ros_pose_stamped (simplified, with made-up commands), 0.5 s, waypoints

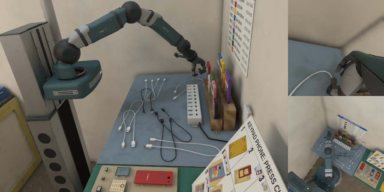R 672 367 33, 5 -7 -100, 80 60 -1, 10, tips 18 29 106, 17 65 108, 6 44 74. Base. Camera 521 -946 606, -13 88 -46, 99 9 -11
pose: {position: {x: 0.6716, y: 0.3672, z: 0.0333}, orientation: {x: 0.449, y: 0.893, z: -0.022, w: 0.037}}
gripper: {position: 0.0103}
thumb: {thumb_x: 0.0178, thumb_y: 0.0291, thumb_z: 0.1064}
index: {index_x: 0.0174, index_y: 0.0652, index_z: 0.1079}
middle: {middle_x: 0.0063, middle_y: 0.0435, middle_z: 0.0741}
base: {forward: 0.0000, left: 0.0000, turn_left: 0.000}

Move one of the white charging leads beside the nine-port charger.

pose: {position: {x: 0.6815, y: 0.3812, z: 0.0030}, orientation: {x: 0.443, y: 0.896, z: -0.017, w: 0.040}}
gripper: {position: 0.0065}
thumb: {thumb_x: 0.0178, thumb_y: 0.0316, thumb_z: 0.1059}
index: {index_x: 0.0179, index_y: 0.0615, index_z: 0.1073}
base: {forward: 0.0002, left: 0.0000, turn_left: 0.000}
